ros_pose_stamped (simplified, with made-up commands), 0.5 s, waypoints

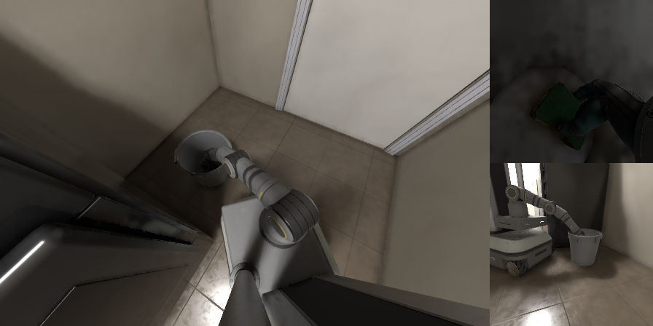R 523 238 26, -16 -24 -96, 63 73 -28, 40, tips 13 10 105, 17 62 106, 3 64 106. Camera 4 142 968, 47 -12 -87, -25 -97 0
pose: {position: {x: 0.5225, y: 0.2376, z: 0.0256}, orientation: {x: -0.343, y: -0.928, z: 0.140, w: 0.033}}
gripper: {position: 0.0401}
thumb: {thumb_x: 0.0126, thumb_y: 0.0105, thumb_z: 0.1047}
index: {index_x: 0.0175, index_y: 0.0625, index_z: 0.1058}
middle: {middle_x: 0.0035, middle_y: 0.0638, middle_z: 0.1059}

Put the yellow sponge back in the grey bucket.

pose: {position: {x: 0.5224, y: 0.2369, z: 0.0258}, orientation: {x: -0.343, y: -0.928, z: 0.140, w: 0.033}}
gripper: {position: 0.0360}
thumb: {thumb_x: 0.0126, thumb_y: 0.0120, thumb_z: 0.1052}
index: {index_x: 0.0175, index_y: 0.0660, index_z: 0.1063}
middle: {middle_x: 0.0035, middle_y: 0.0663, middle_z: 0.1059}
